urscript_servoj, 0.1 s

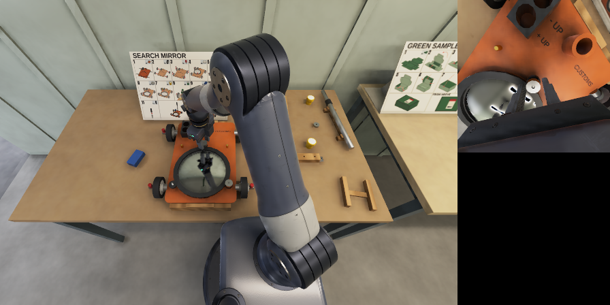R joints -32 45 83 0 53 150, 468 253 85, -1 -1 -100, 88 -47 0, 36. Torso joints 463. Base. Head 0 57. Camera 11 154 716, 54 0 -84, 0 -100 0
servoj([-0.5551, 0.7807, 1.4494, -0.0013, 0.9217, 2.6180])
rq_move(172)
set_torso([0.463])
set_base([0.000, 0.000, 0.0000])
set_head([-0.0007, 0.9956])

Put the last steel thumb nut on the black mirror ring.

servoj([-0.5034, 0.7465, 1.4084, 0.0049, 0.9865, 2.4968])
rq_move(165)
